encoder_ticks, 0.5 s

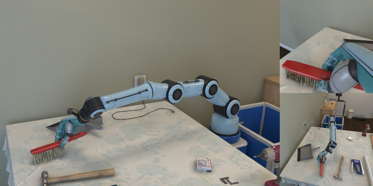R joints -9 51 25 19 -42 63 110, 1256 30 70, 47 8 -88, 18 -98 0, 30, tips 18 31 148, 25 79 149, 5 79 148, -15 74 145, -33 76 130. Camera 1496 1452 815, -39 -86 -33, -91 41 1
1951,2628,2337,2262,1573,2763,3304,30,18,31,148,25,79,149,5,79,148,-15,74,145,-33,76,130

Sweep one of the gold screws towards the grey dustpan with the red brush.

1971,2660,2317,2248,1565,2752,3293,15,21,58,140,24,61,143,6,71,146,-15,74,145,-33,76,130
